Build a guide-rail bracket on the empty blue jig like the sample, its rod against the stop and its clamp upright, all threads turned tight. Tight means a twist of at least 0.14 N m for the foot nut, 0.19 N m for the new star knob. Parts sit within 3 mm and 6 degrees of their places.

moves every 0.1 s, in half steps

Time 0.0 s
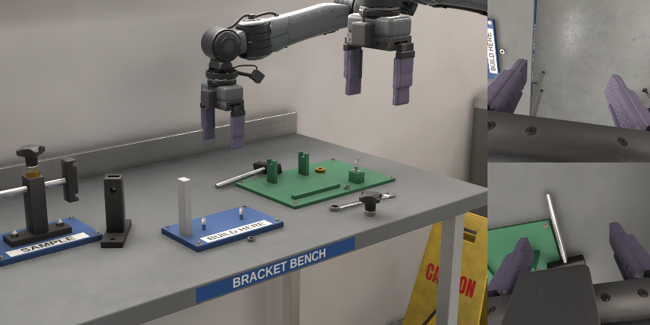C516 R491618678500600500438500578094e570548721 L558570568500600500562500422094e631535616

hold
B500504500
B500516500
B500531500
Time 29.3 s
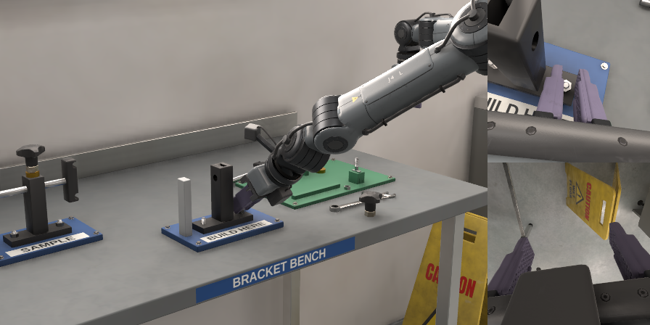C516 R616629807500600500567500574094e672559737 L500631614445566551568500573018e597543555

L482500501
L507502473
L527500460
L534506475
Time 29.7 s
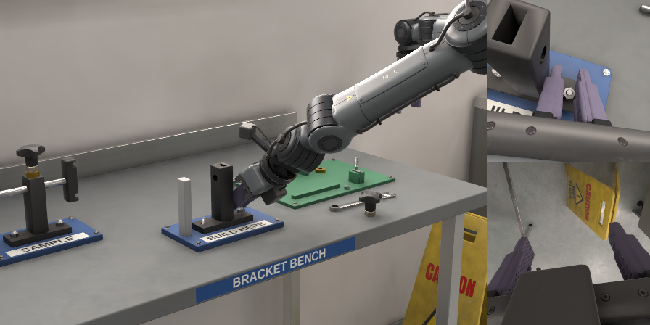C516 R616628808500600500567500574094e672559737 L499630613445564553569499572018e597542554

L527510491
L494500525
L470498539e480518521
L470500523e477514521
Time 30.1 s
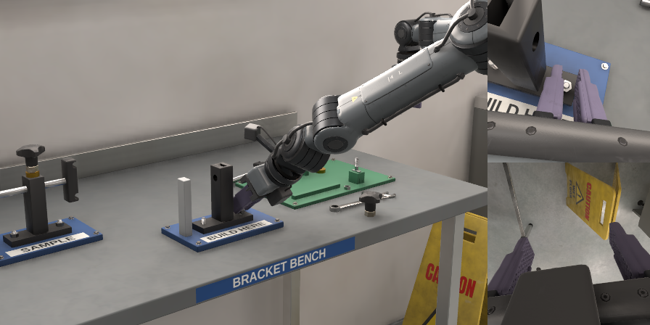C516 R616629807500600500567500574094e672559737 L500631614445566551568500573017e597543555

L485502498e485502507
L508502471e505492490
L526500461e523488479
L531504470
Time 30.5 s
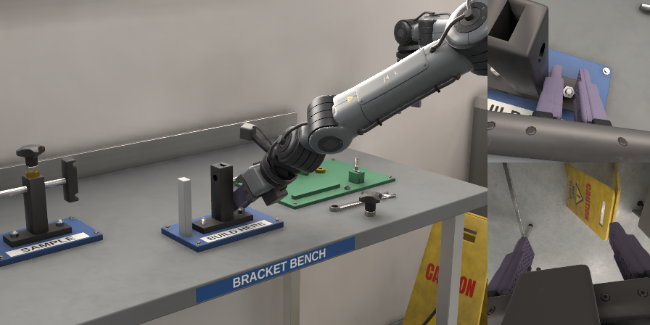C516 R616628808500600500567500574094e672559737 L500630613445565553569499572018e597542554

L520506483
L504498502
hold
hold
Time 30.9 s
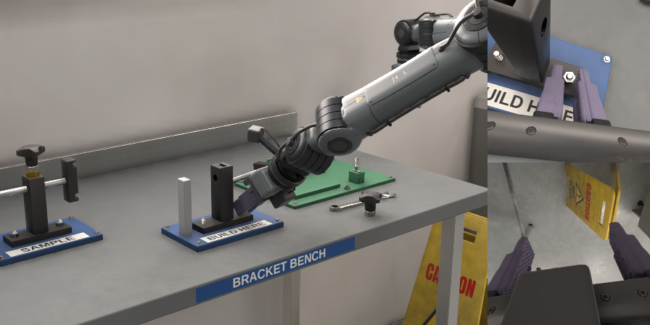C516 R616629808500600500567500574094e672559737 L502631611445566552569500573017e599542553

hold
L504500502
L503500510
L489502525
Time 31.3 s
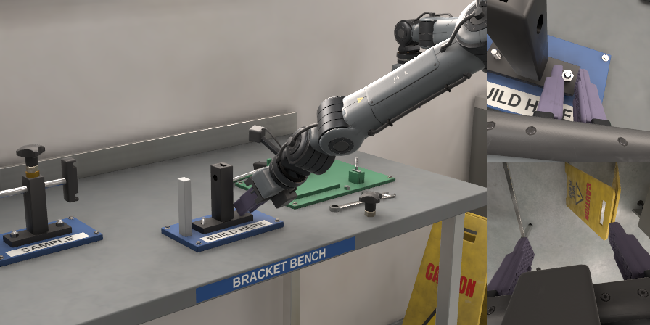C516 R616629808500600500567500574094e672559737 L503631611445566552569500573017e599542553

L471500537
L471500525
L482500501
L508502471
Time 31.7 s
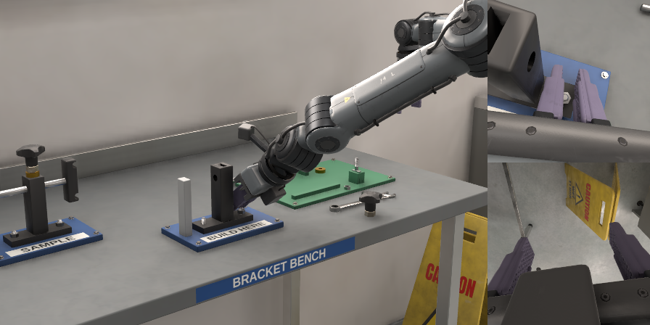C516 R616629808500600500567500574094e672559737 L498631615445566552569500573017e595543556

L526500461
L531504474
L517500497
L493500527
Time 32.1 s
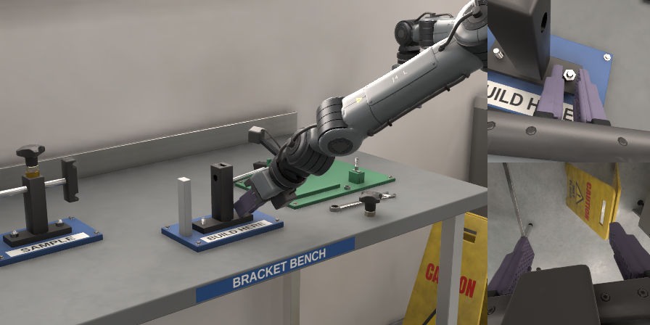C516 R617629807500600500567500574094e672559737 L503631611445566552569500573017e599541553

L473500540e480518524
L471500525e477514521
L482502501e486502508
L507502473e505492490
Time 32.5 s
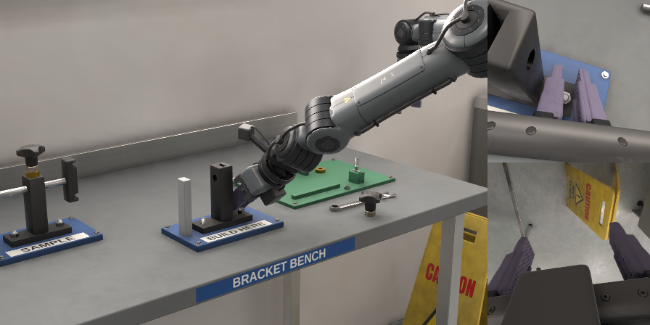C516 R616629808500600500567500574094e672559737 L498631615445566552569500573017e595544556

L528500462e523486479
L531502474e525490483
L517500497e516498495
L493500527e495510510
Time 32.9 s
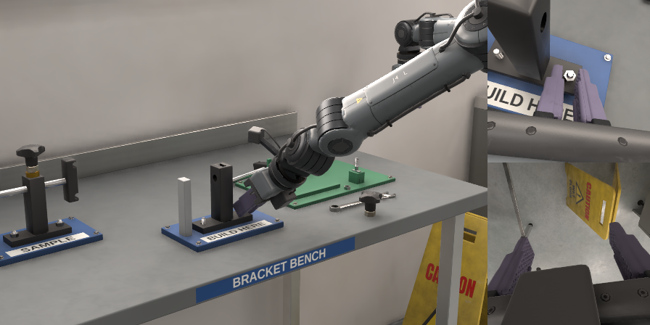C516 R616629807500600500567500574094e672559737 L503631611445566552569500573017e599542554

L474500539e477514521
L471502525
L482502501
L507502473
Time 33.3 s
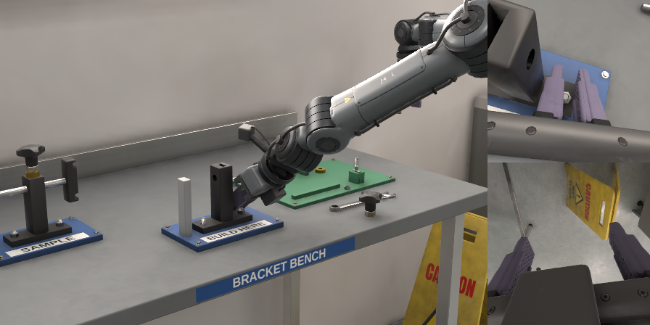C516 R616629808500600500567500574094e672559737 L498631615445566552568500573017e595544556

L528500462
L531504474
L519502496
L493500527
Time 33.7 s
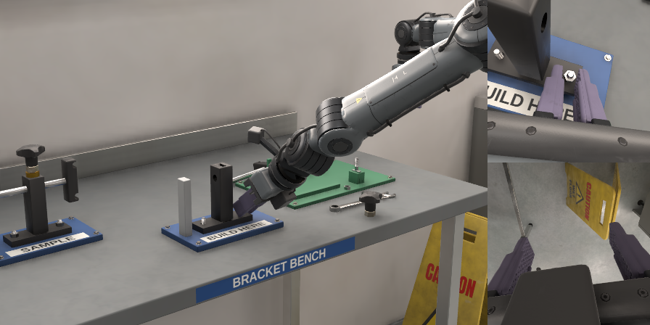C516 R616629807500600500567500574094e672559737 L503631611445566552569500573017e599542553

L474500539
L472500524
L484500500
L507500473e509496492
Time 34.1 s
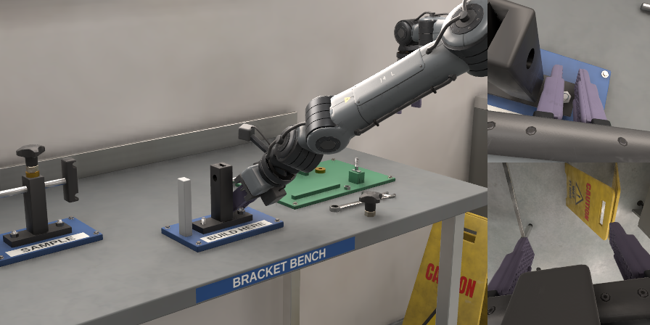C516 R616629808500600500567500574094e672559737 L498631615445566552569500573017e595543556

L526500461
L532506471
L521504485
hold
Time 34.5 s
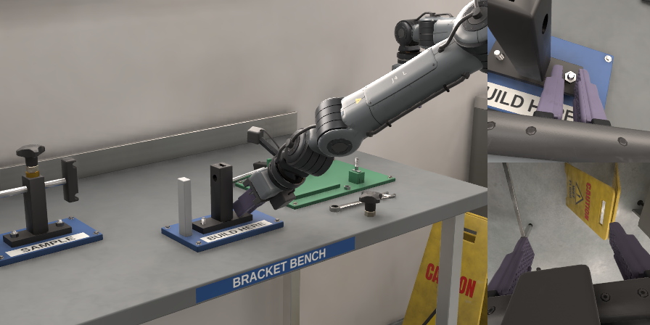C516 R616629808500600500567500574094e672559737 L503631610445566552569500573017e599542553

hold
hold
hold
L499500503499492498500
